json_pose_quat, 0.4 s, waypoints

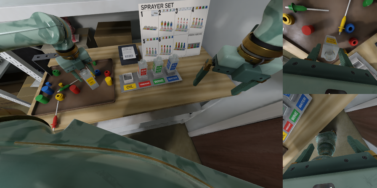R 398 -156 201, -1 0 -100, 0 -100 0, 110. L 371 379 95, -1 0 -100, 86 -50 0, 58. Base. Head 18 60. Camera 154 21 457, 48 15 -87, 31 -95 0
{"right": {"position": [0.398, -0.156, 0.201], "rotation": [0.002, 1.000, 0.000, -0.005], "gripper": 0.110}, "left": {"position": [0.371, 0.379, 0.095], "rotation": [0.000, -0.867, -0.498, 0.004], "gripper": 0.058}, "base": [0.000, 0.000, 0.000], "head": [0.314, 1.046]}

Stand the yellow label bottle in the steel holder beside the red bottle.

{"right": {"position": [0.398, -0.155, 0.201], "rotation": [0.000, 1.000, 0.000, -0.001]}, "left": {"position": [0.371, 0.378, 0.094], "rotation": [-0.001, -0.865, -0.501, 0.002], "gripper": 0.035}, "base": [0.000, 0.000, -0.001]}
